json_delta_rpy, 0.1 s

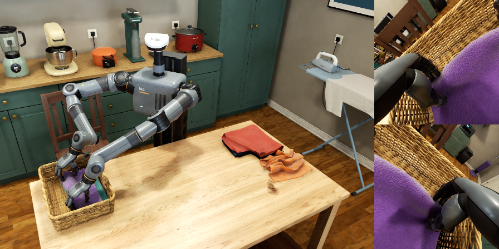R 585 -271 809, -2 1 -100, 78 -63 -2, 47, tips 17 15 123, 26 78 125, 6 78 124, -15 79 121. L 716 -101 808, -2 3 -100, -78 63 3, 47, tips 17 -15 123, 26 -78 125, 6 -78 125, -15 -78 121. Base. Camera 1531 722 1915, -80 -29 -53, -36 93 3

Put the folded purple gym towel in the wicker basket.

{"right": {"position": {"x": -2.5, "y": 2.6, "z": -1.6}, "rotation": {"roll": -0.3, "pitch": -0.4, "yaw": 0.0}, "grip": 0.48}, "left": {"position": {"x": -3.1, "y": 2.7, "z": -1.9}, "rotation": {"roll": -0.3, "pitch": -0.2, "yaw": 0.0}}}
